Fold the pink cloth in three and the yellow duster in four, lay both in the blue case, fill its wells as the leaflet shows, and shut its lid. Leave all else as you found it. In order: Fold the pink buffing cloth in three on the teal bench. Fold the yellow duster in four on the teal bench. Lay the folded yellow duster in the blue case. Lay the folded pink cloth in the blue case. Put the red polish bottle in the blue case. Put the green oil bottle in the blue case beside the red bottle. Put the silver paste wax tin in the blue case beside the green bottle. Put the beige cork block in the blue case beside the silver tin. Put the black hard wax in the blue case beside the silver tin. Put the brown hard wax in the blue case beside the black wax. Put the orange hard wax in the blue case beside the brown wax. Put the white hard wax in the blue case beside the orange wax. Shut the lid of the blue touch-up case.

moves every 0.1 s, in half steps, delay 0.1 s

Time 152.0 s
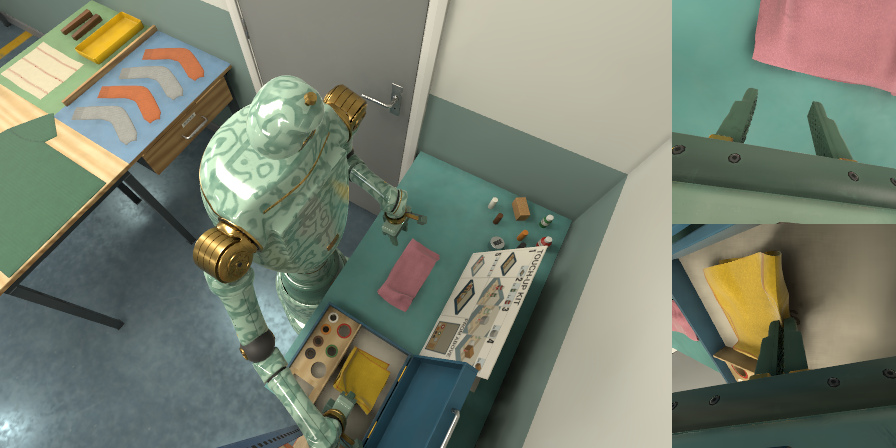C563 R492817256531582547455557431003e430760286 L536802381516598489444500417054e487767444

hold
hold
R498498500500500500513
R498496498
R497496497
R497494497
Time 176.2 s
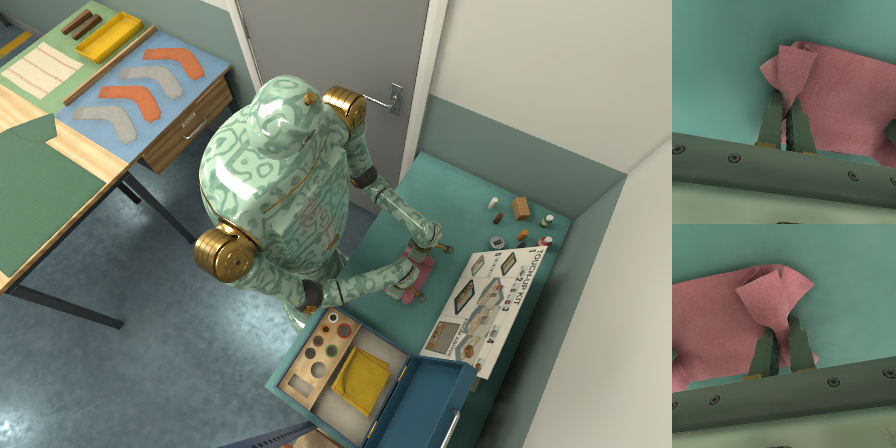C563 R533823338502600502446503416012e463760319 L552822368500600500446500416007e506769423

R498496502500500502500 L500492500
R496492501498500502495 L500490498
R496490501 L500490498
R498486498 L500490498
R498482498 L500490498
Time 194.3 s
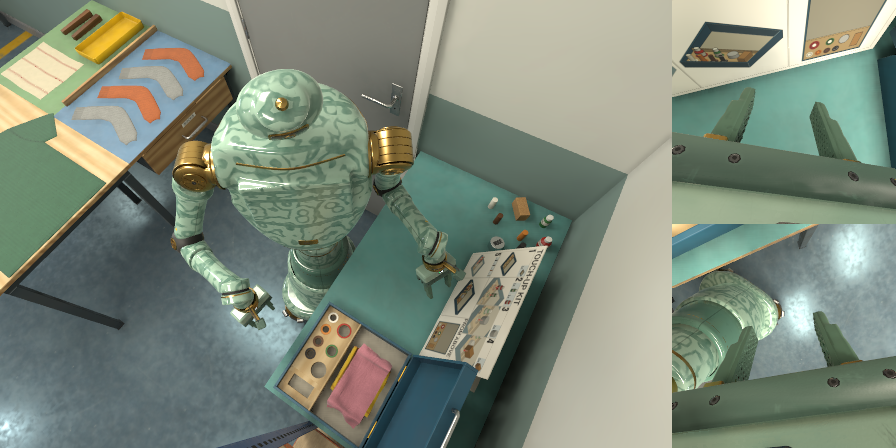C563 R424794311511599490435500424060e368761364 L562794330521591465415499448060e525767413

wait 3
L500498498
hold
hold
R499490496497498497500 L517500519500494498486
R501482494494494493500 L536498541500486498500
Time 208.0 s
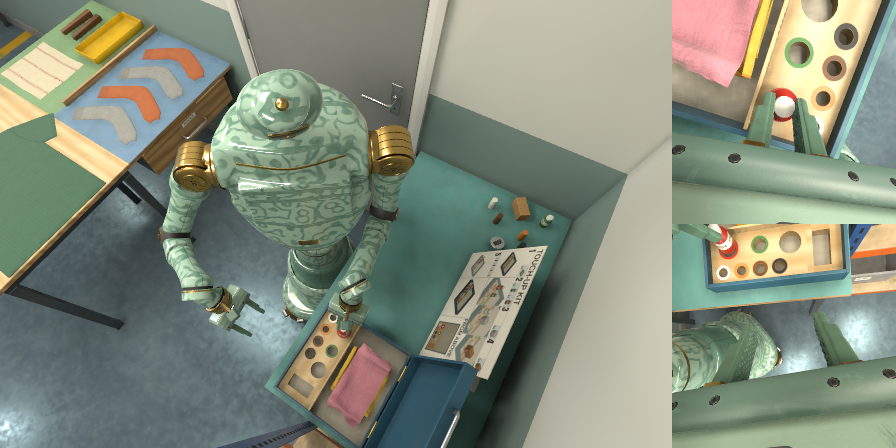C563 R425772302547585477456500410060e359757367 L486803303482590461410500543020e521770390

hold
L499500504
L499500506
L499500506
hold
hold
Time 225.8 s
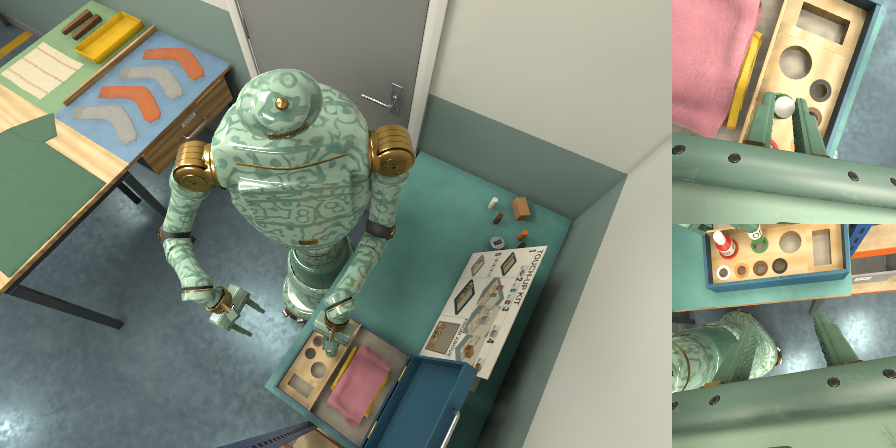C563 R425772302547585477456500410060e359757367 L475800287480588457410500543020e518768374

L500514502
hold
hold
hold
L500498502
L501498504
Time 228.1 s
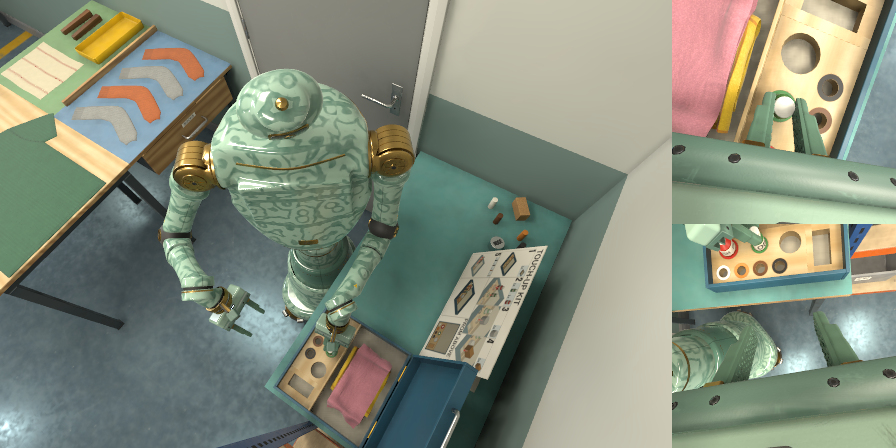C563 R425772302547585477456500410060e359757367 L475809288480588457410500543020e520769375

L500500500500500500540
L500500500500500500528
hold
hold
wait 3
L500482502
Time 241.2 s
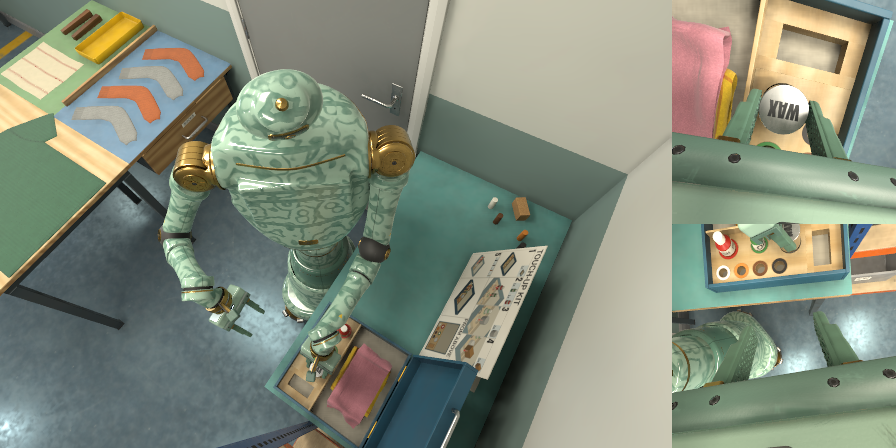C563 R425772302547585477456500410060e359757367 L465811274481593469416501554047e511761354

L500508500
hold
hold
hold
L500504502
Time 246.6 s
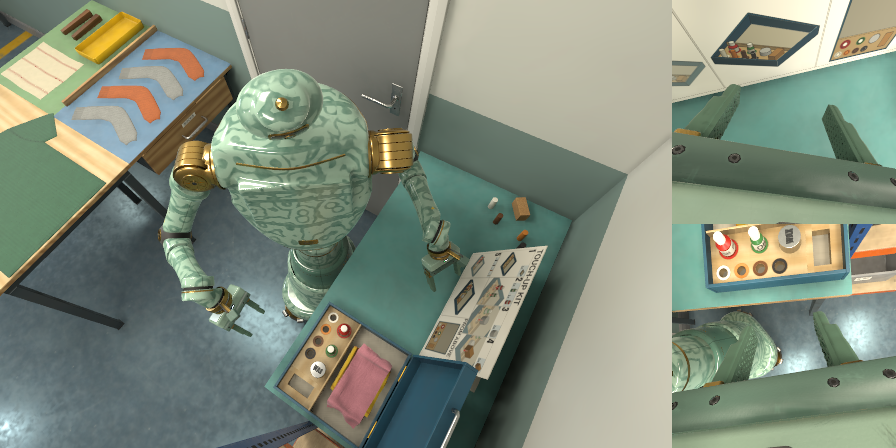C563 R425772302547585477456500410060e360757367 L571798341527588460417500445088e538756432

L566496565497466497500
L564496565497466497500
L562496566499466496500
L563496568499466496500
L563496568497464497500
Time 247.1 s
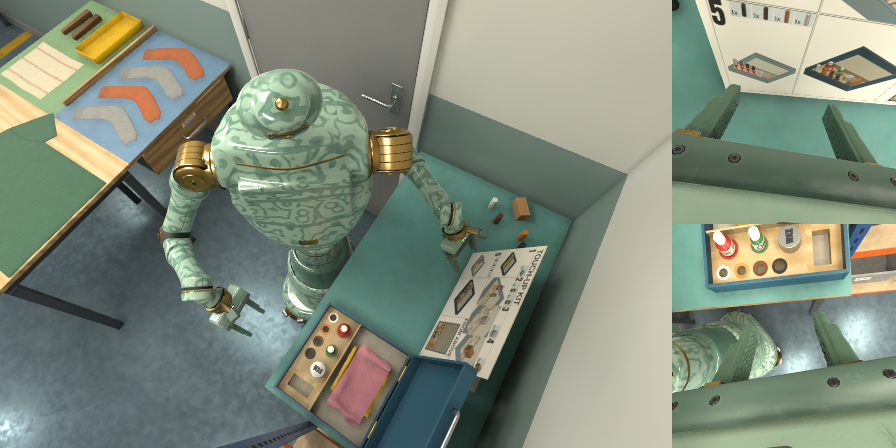C563 R425772302547585477456500410060e359757367 L589797359540586469439500421088e533751440

L565496569497464497500
L571496570499466496500
L576496571499470496500
L578498572499472496500
L578498570500474498500
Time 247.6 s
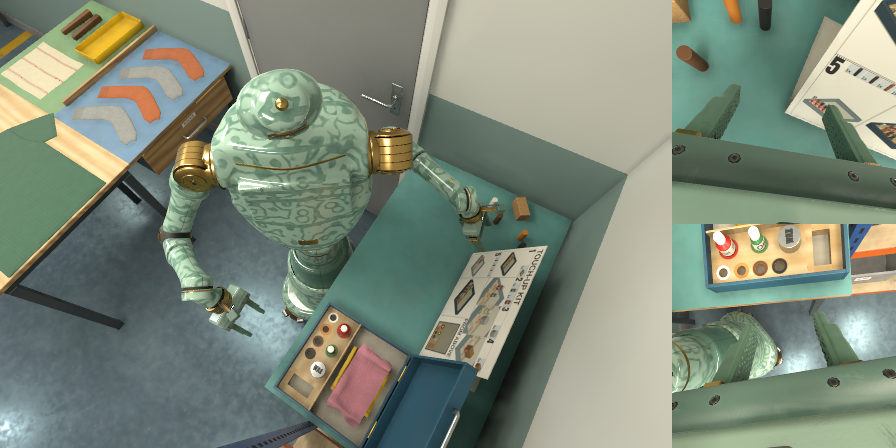C563 R425772302547585477456500410060e359757367 L608796378551584482467500406088e532750442

L579500568500476498500
L581500566502480498500
L581500566502480498500e539486501
L579500566501480496500e541486499
L578502564501482496500
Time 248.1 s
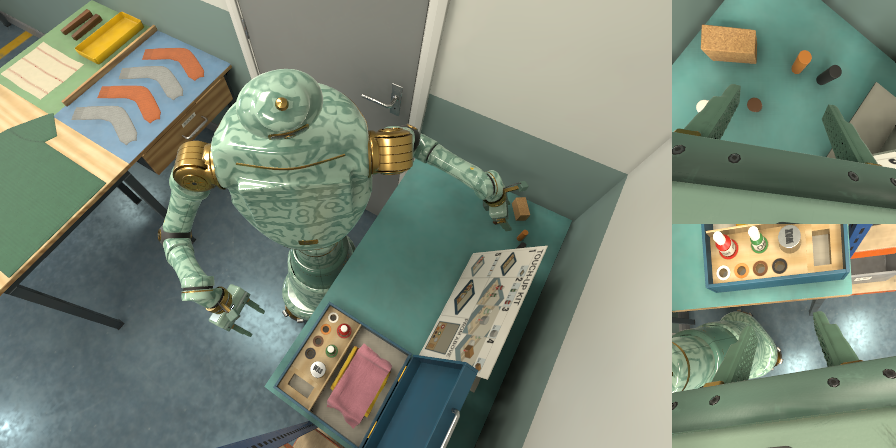C563 R425772302547585477456500410060e359757367 L630796397555583493488500401088e541747442

L568510556500486498500
L558518546500488498500
L543526533
L530530524502498500500
L520528516
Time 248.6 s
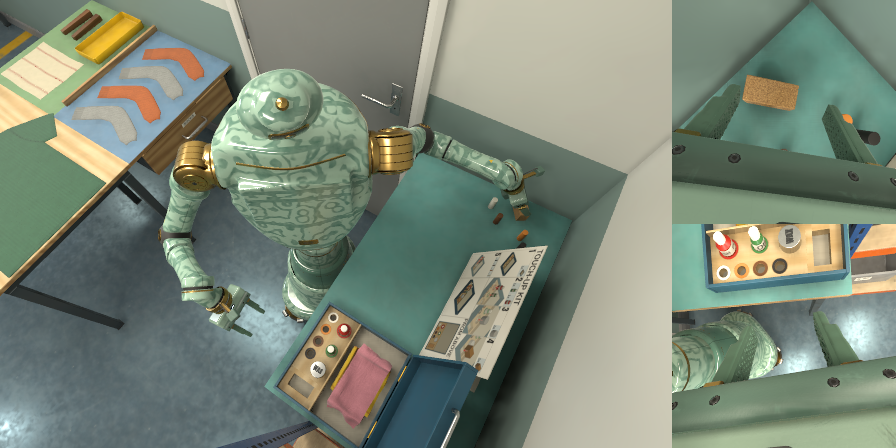C563 R425772302547585477456500410060e359757367 L647800411557582500501499400088e551744440

L513524511
L505512505
hold
L500500500
hold
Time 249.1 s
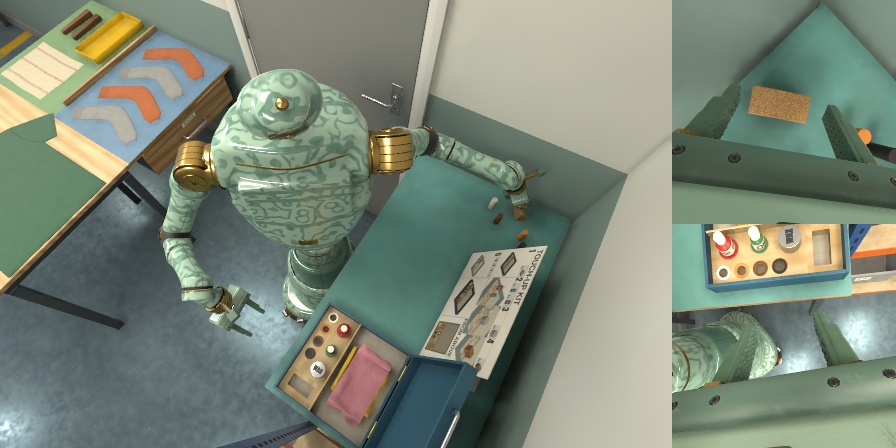C563 R425772302547585477456500410060e359757367 L650805414557582501501500400088e553745438

L500502500
L500518500
L500534502
L500538502500498500500
L500536500
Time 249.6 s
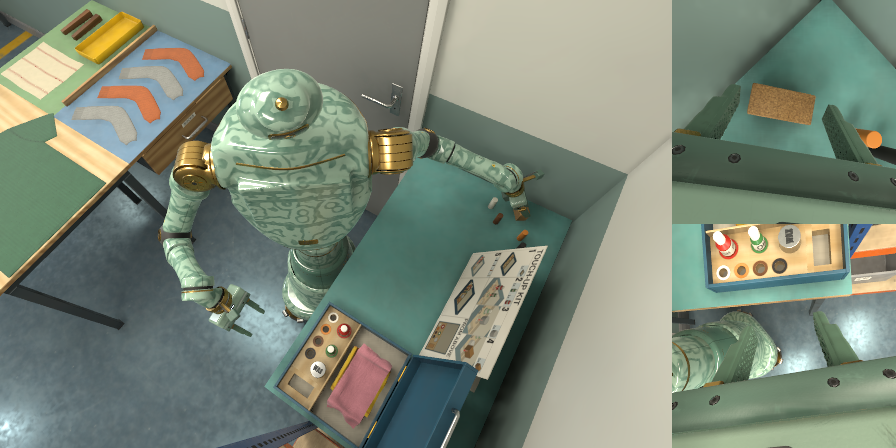C563 R425772302547585477456500410060e359757367 L651810414557582501501500400088e553746437

L500530500
L500522500
L498512500
hold
hold
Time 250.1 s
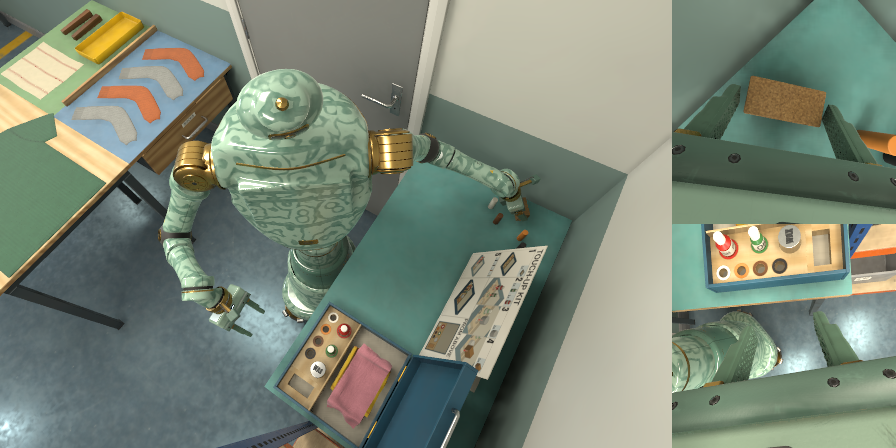C563 R425772302547585477456500410060e359757367 L650816414557582501502500400088e554748434

hold
L500500500500500500496
hold
L500500500500500500496
hold
L500498500500500500496
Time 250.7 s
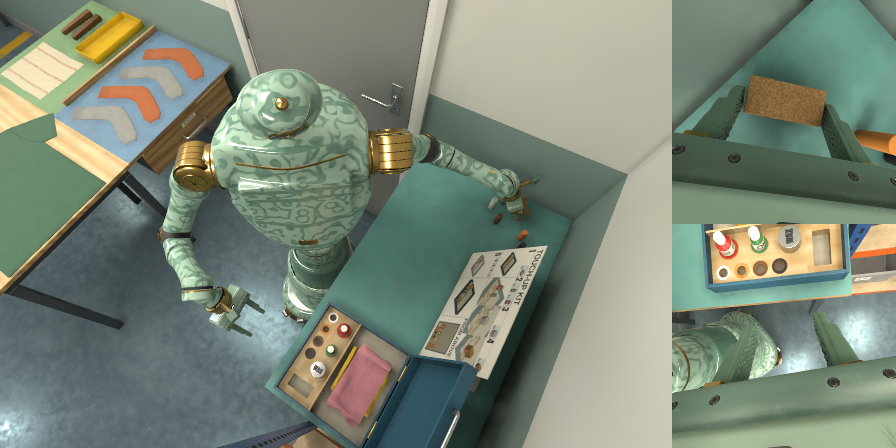C563 R425772302547585477456500410060e359757367 L650816414557582501502500400080e554748434

hold
L500500502500500498496
hold
L500500500
hold
L500500500500500502496
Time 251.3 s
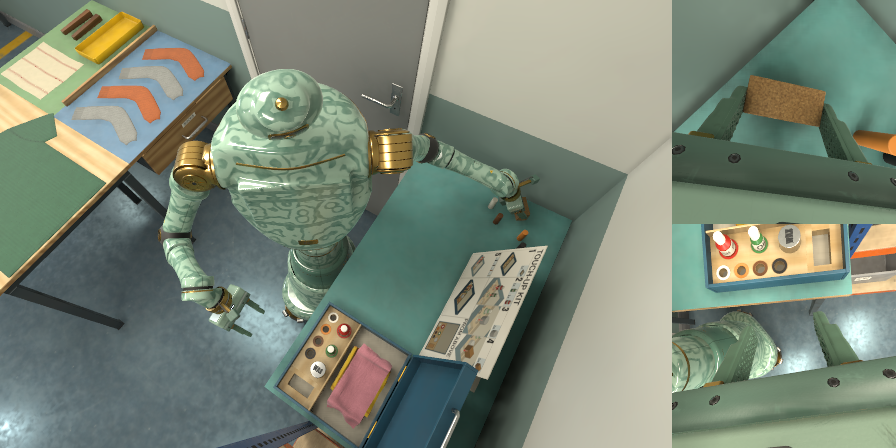C563 R425772302547585477456500410060e359757367 L650816414557582501502500400074e554748434

hold
hold
L500482500
L500464500
L498448500
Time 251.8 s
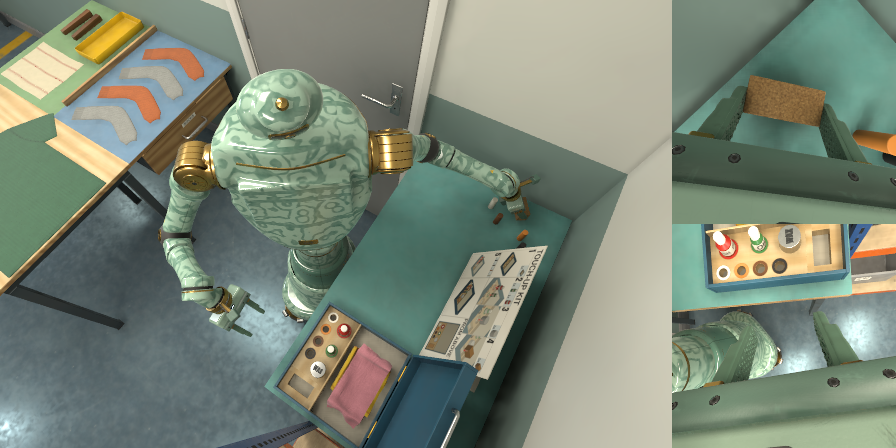C563 R425772302547585477456500410060e359757367 L651815414557582501502500400074e554748434

L496436501
L490426492498502500500
L477424481498504500500
L452450460500510500500
L431482442500516500500
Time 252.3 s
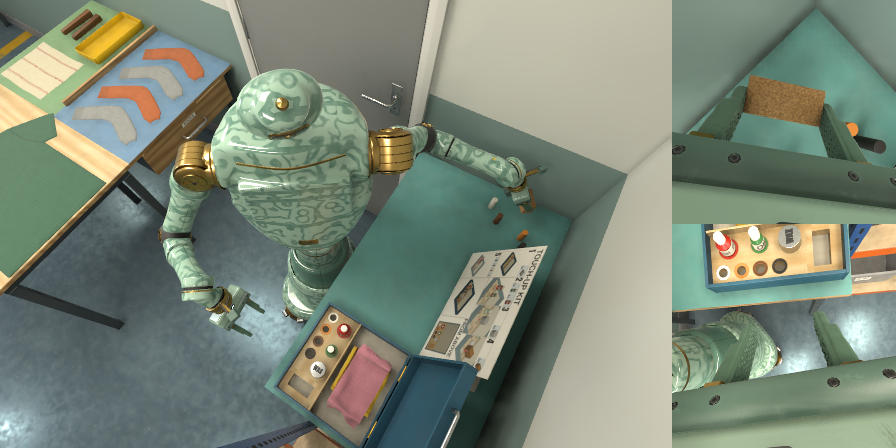C563 R425772302547585477456500410060e360757367 L648797412557582500500500400074e551743441

L421500432500518500500
L419504432500518500500
L418504431500518500500
L418506431498518500500
L418506431498518500500
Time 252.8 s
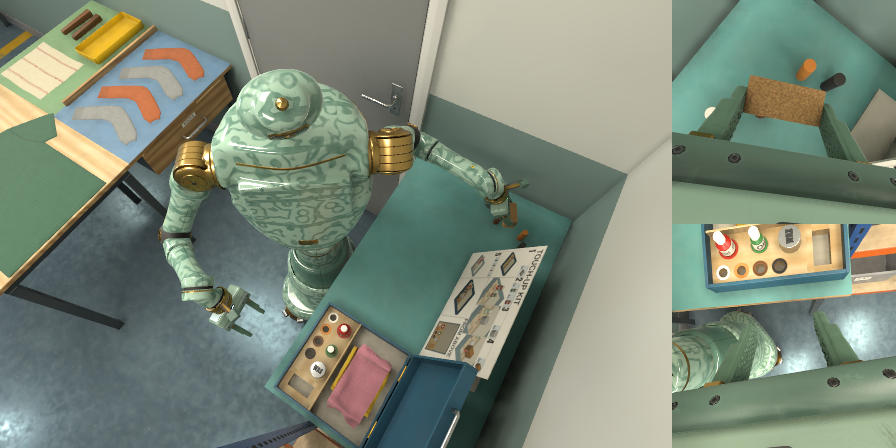C563 R425772302547585477456500410060e360757367 L627795395556582492485501401074e539747443

L418506431500522500500
L420504428500524500500
L423504425500528502500
L426506427500532502500
L428506428498534500500
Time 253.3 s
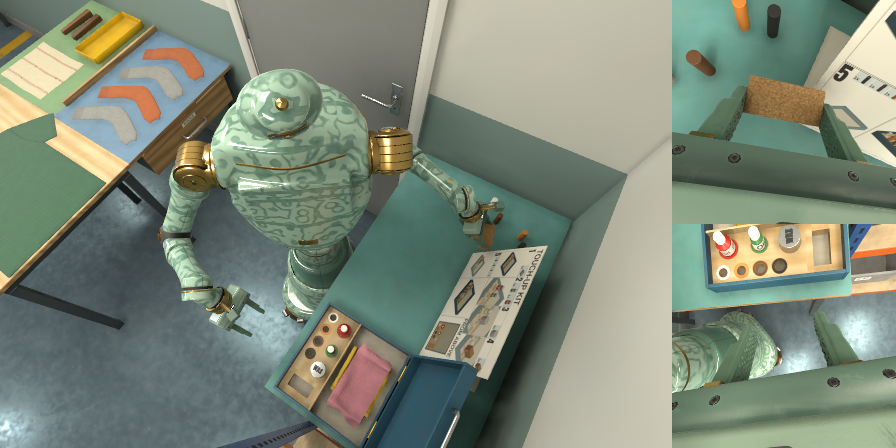C563 R425772302547585477456500410060e360757367 L605796376553582480464501407074e529751441

L430504430498534500500
L435504431500534500500
L437504432500536500500e518502496
L438504434500536502500e523502493
L435504433500536502500e522506487
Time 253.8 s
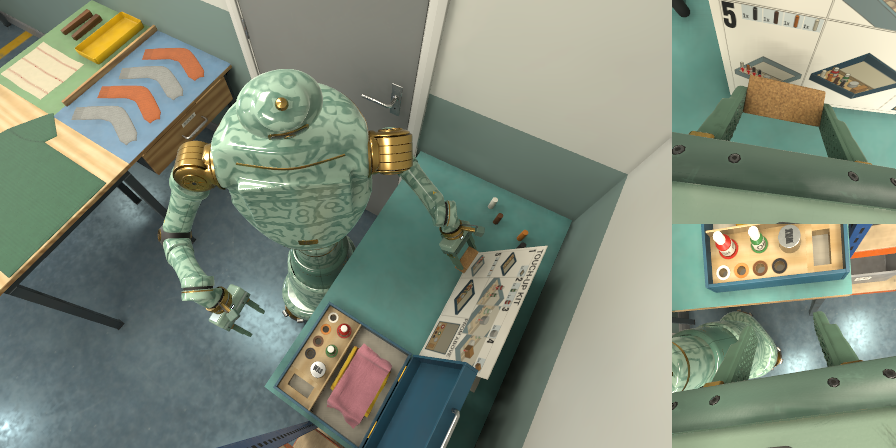C563 R425772302547585477456500410060e359757367 L587797356545582464437501423074e529752440

L433504433500534500500e518512481
L429502432500534500500
L425502431500534502500
L423500432500534502500
L426498437498532500500
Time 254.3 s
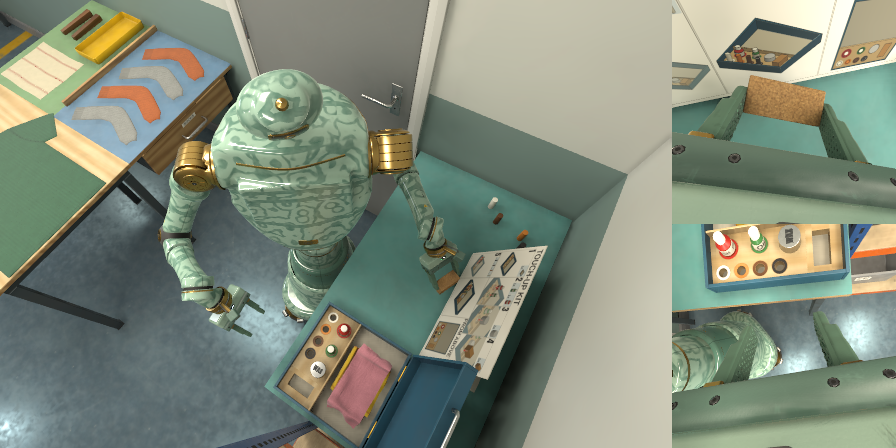C563 R425772302547585477456500410060e359757367 L568798338530583453415501447074e533756434

L452498462498520500500
hold
hold
hold
L463498474500512500500
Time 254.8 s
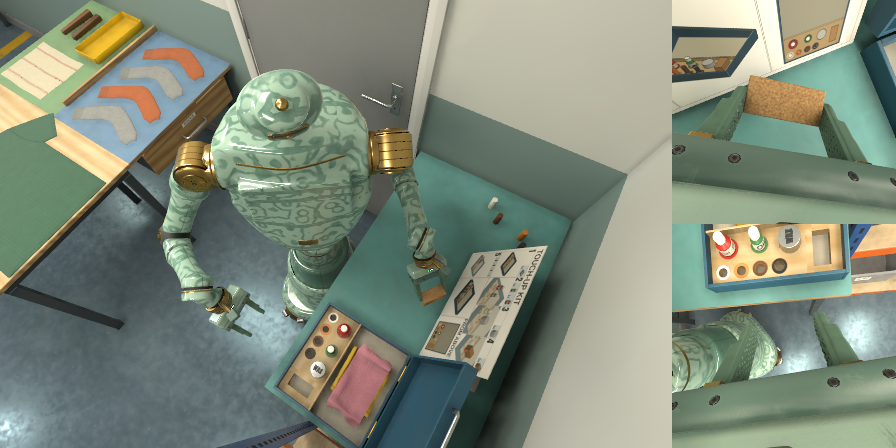C563 R425772302547585477456500410060e359757367 L558798329523582448408501461074e535759429

L426496445500524500500
L414494438500528500500
L412494440500526500500
L411494444500524502500
L412492446500524502500
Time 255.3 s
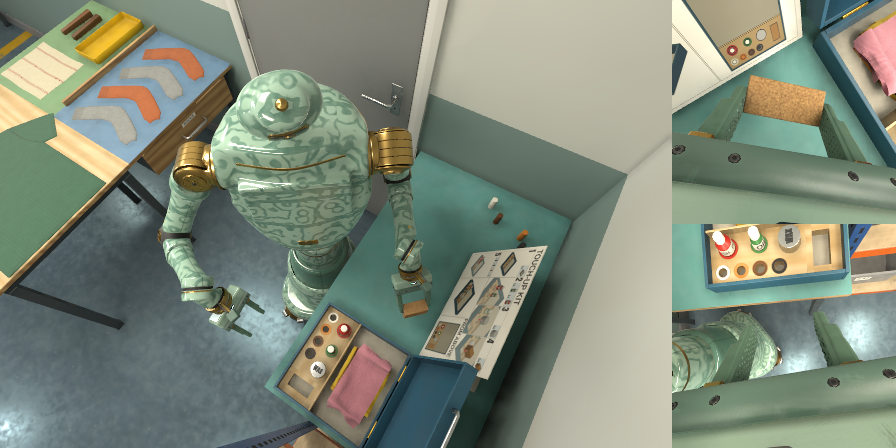C563 R425772302547585477456500410060e359757367 L540798316513582445402501479074e532764418

L410490447500524500500
L409490445500524500500
L409492445500524500500
L412492446500522500500
L412492448500522502500
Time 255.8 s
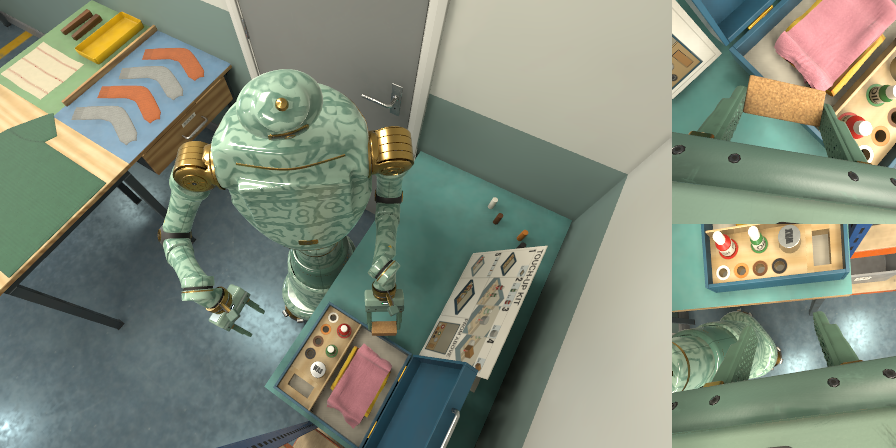C563 R425772302547585477456500410060e359757367 L515795301500583444400501502074e525769401

L412492448500524502500
L412490446500524500500
L412490446500522500500
L412492448500522502500e476490432
L412492446500522502500
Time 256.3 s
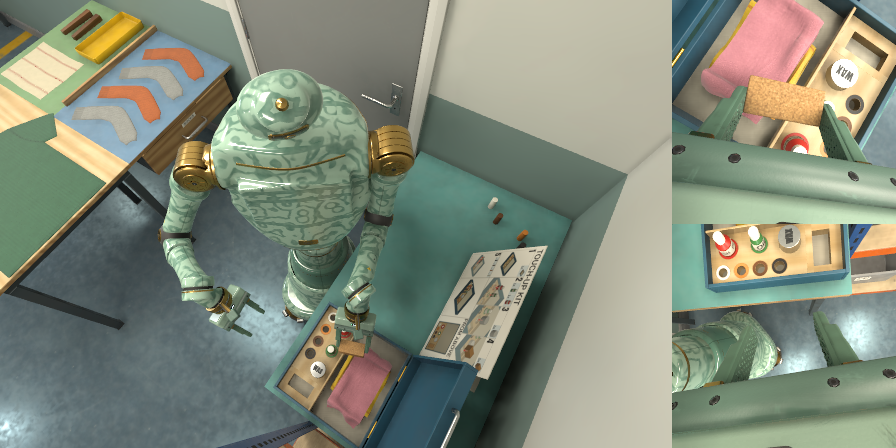C563 R425772302547585477456500410060e359757367 L491793286488583445403501523074e516770383

L412490446498522500500
L412490448498524500500e494478421
L412492448500524502500e497472417
L416496447500522502500e482468422
L421510452500520502500
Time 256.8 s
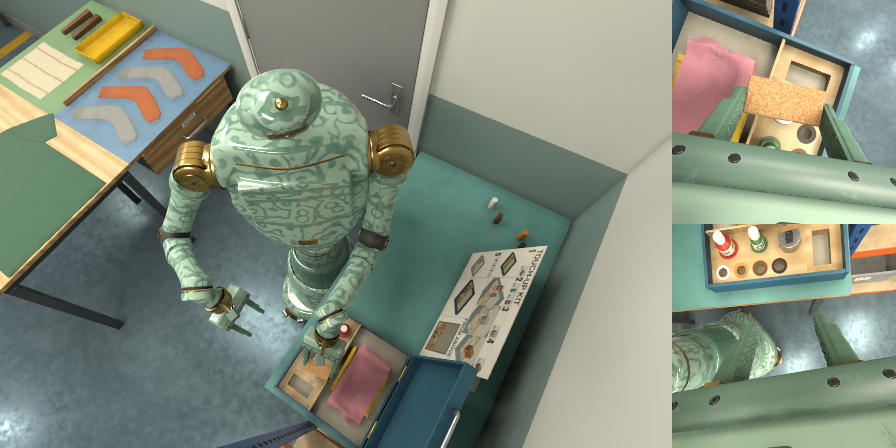C563 R424772302547585477456500410060e360757367 L466791272476583449410501544074e511764362

L433526460500516502500
L462542478498510502500
L488554492
L502552500
L504542501500500500500
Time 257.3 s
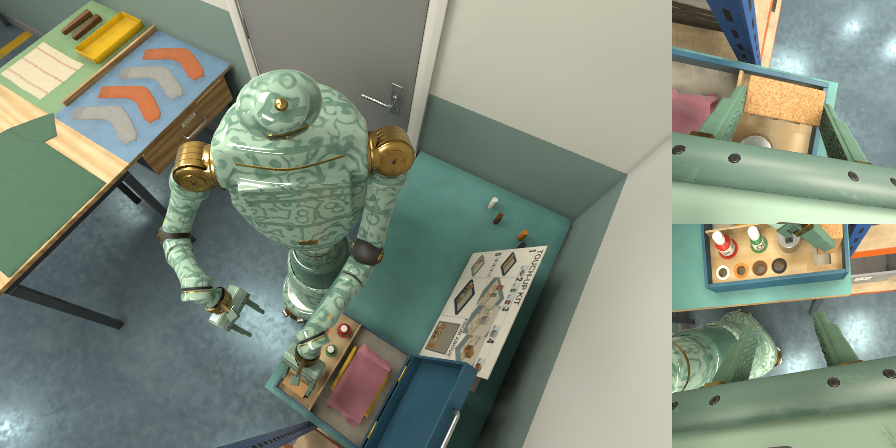C563 R424772302547585477456500410060e359757367 L451800263470583453416500555074e507758351

L502532502
L500524502
L500512502
hold
hold
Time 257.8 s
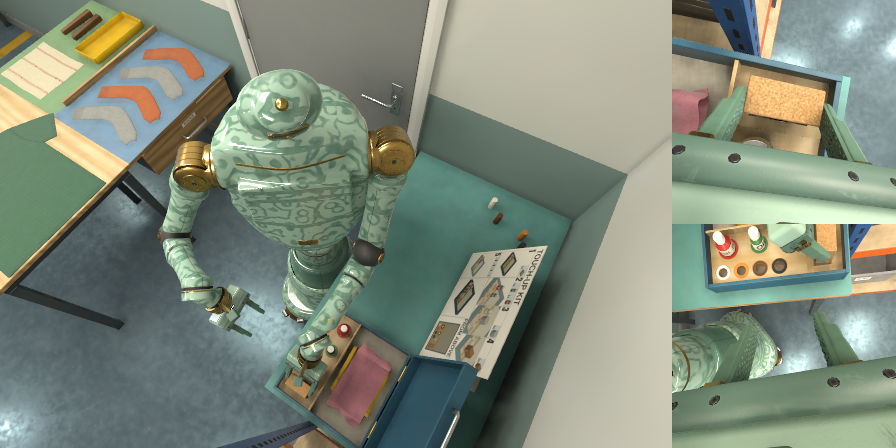C563 R425772302547585477456500410060e359757367 L452808263470583453416500555074e507758350

L500502502500498500500
L499504504
L498504502500498500500
L500504502
L500506500
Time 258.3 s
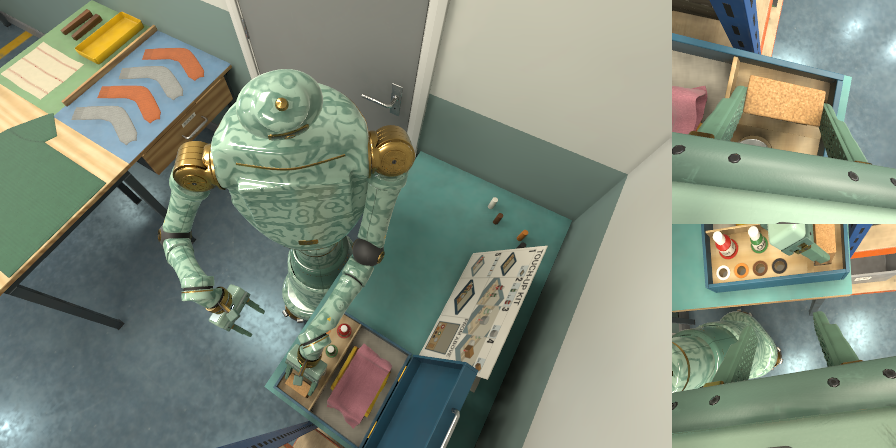C563 R425772302547585477456500410060e359757367 L452809263470583452416500553074e507758351

L500508500
L500504500
hold
hold
L500504502
L500508502
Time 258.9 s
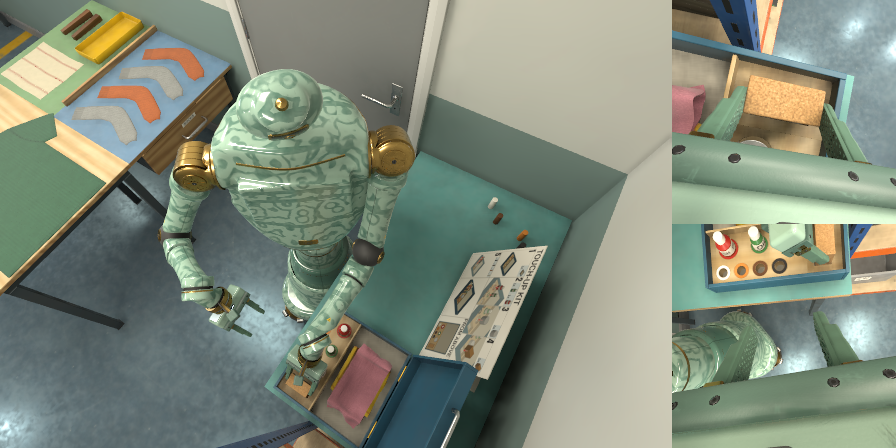C563 R425772302547585477456500410060e359757367 L452810263470583452415500553074e507758351

L500510500
L500510500
L500510500
L500508502
L500504502
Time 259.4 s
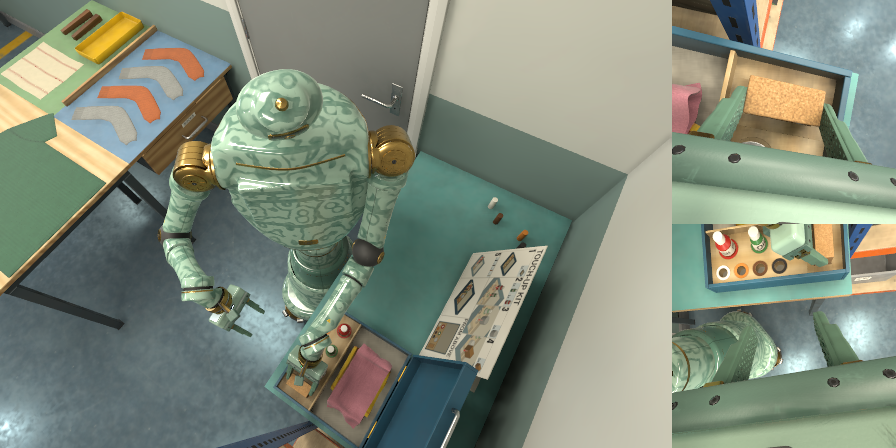C563 R425772302547585477456500410060e359757367 L452813263470583452415501553074e507758350

hold
hold
L500502500502500498510
L500502500502500498505
L500498500500500500500
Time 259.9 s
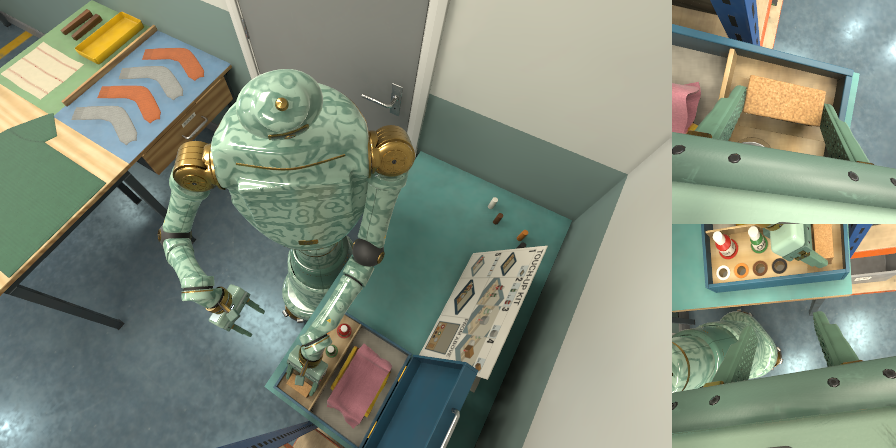C563 R425772302547585477456500410060e359757367 L452814264470583452415500553084e507758350

hold
hold
hold
L500486500
L500470500
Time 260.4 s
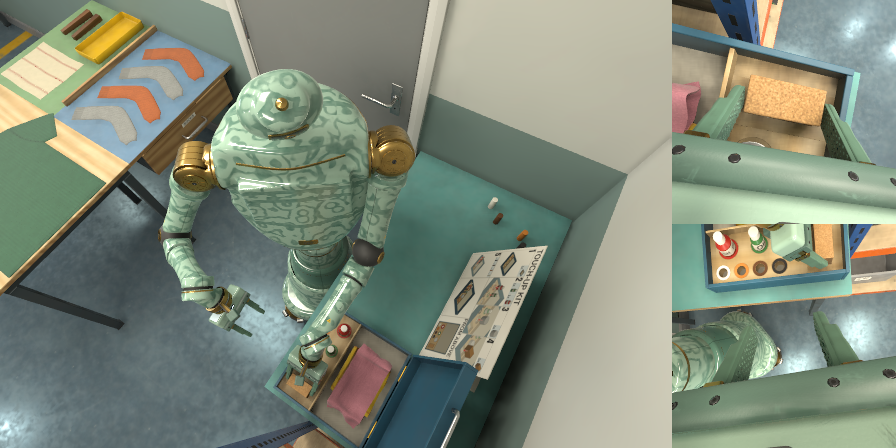C563 R425772302547585477456500410060e359757367 L452814264470583452415500553079e507758350

L500456500
L498452500
L498468500
hold
hold
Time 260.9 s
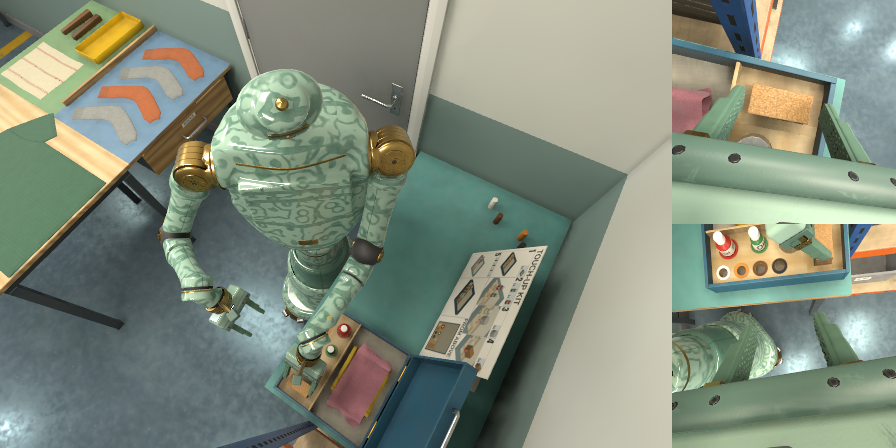C563 R425772302547585477456500410060e359757367 L452804264470583452415500553079e506758351

hold
L526480517500500500496
L555462535
L575466548502496500496
L584478553502492500500
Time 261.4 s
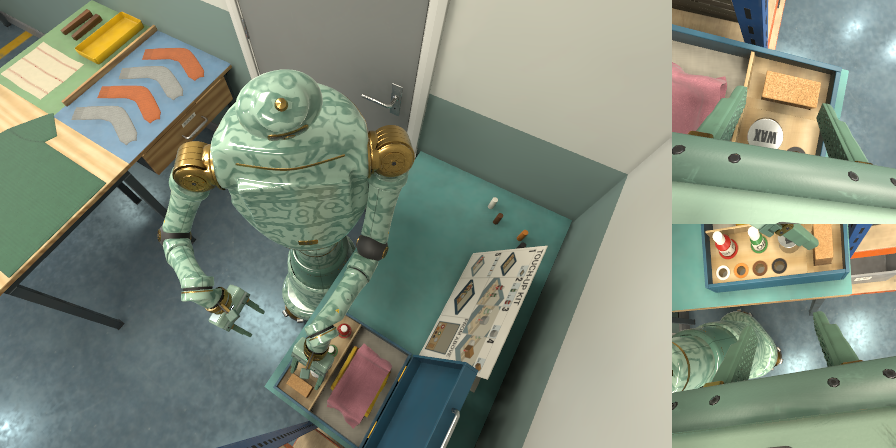C563 R424772302547585477456500410060e359757367 L459799268470583452415500553071e510761356

L588490554502490500496
L591498555503488497500
L591502555503488497496e553516562
L591502555503488497500
L591502557504486499496
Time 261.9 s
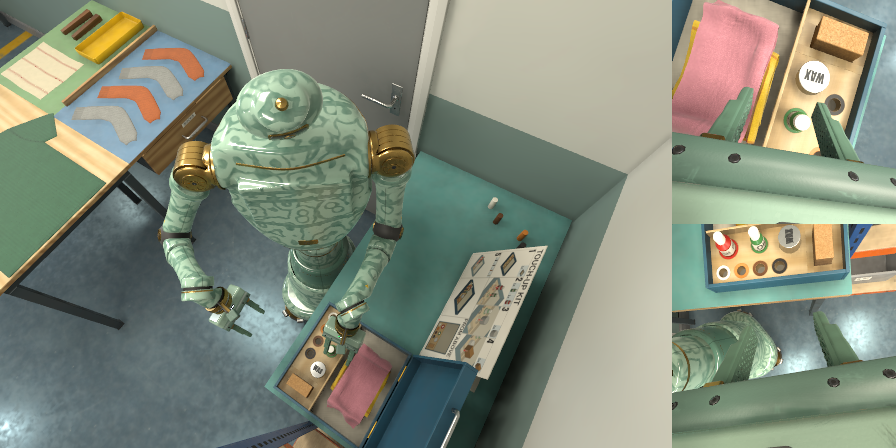C563 R425772302547585477456500410060e359757367 L484797283476584451410501544063e523768373

L593502557502486500500
L591502555502488498496
L591502555504488499500
L591502557504488499496
L591502555504488499500
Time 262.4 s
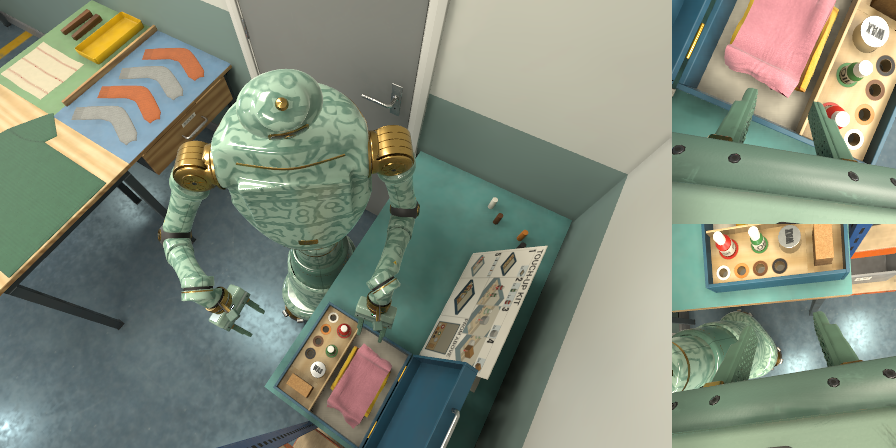C563 R425772302547585477456500410060e360757367 L509798298483585451406500533051e538768390

L591502555504486499496
L591502555504486499500
L591502555503488497496
L589502556502488498500
L589502556502488500496e534462566
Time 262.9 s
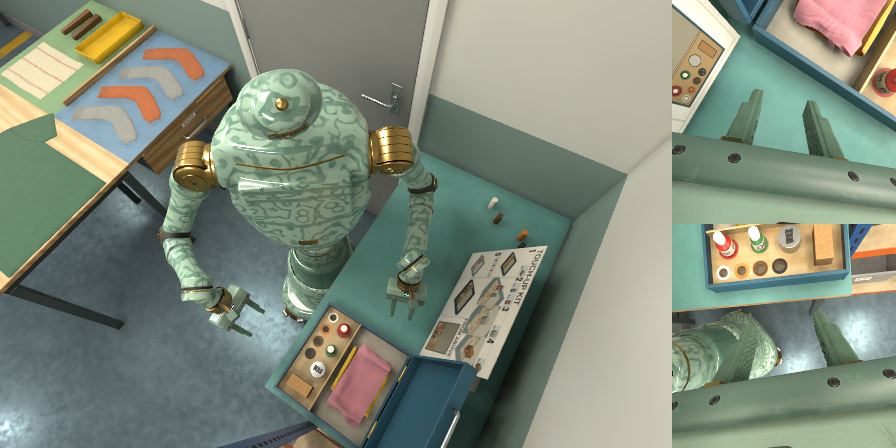C563 R425772302547585477456500410060e360757367 L534798313490587452402501522043e552762408

L587500558504486499500
L585500558504486499497
L584500561504486499500
L583500565504484499500
L581498568504482499500e501458557
